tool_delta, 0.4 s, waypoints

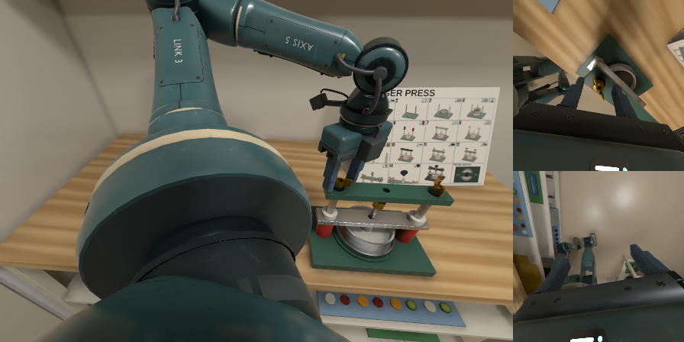R 350 220 -269, 0 100 0, 30 0 -95, 110. L 166 285 319, 0 100 1, 90 0 44, 51. Base. Head 72 39. Camera 483, 0 64 77, 100 0 0

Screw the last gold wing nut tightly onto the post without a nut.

R500500500 L500500500500499489449
